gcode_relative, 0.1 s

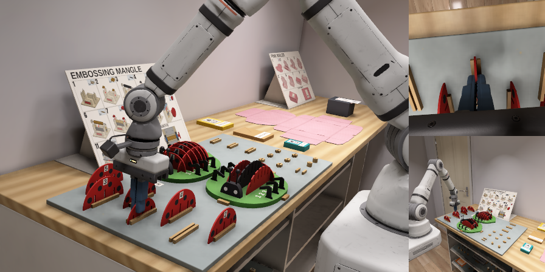R 539 235 45, 1 1 -100, 100 1 1, 2. Base. Camera -6 884 459, 50 -82 -28, -83 -54 10

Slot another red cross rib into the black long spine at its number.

G91 G1 X0.1 Y-0.1 Z7.0 A0.3 B0.1 C0.4 S0.0
